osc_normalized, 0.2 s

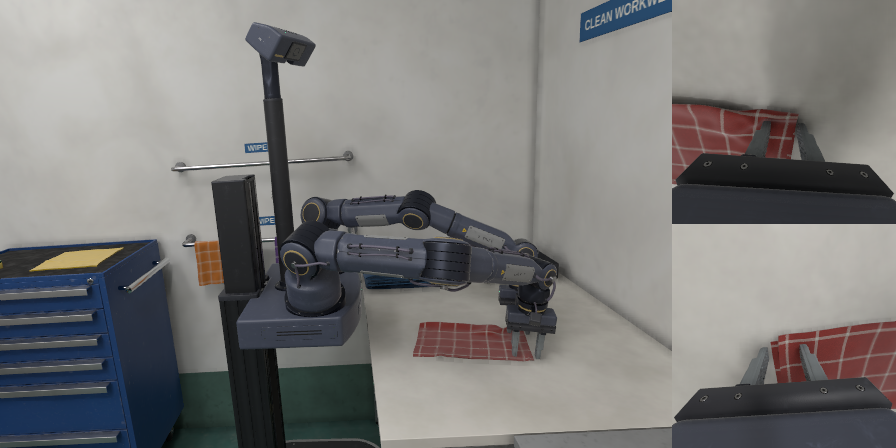R 596 -169 815, -5 9 -99, -98 19 6, 44. L 621 -39 814, -6 -8 -100, 98 -20 -5, 37. Base. Camera 199 -1237 1420, -6 97 -22, 100 5 -7

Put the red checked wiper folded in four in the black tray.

[-0.018, 0.001, 0.005, 0.000, 0.000, 0.000, 0.42, -0.010, 0.003, 0.003, 0.005, 0.003, 0.000, 0.45, 0.000, 0.000, 0.000]
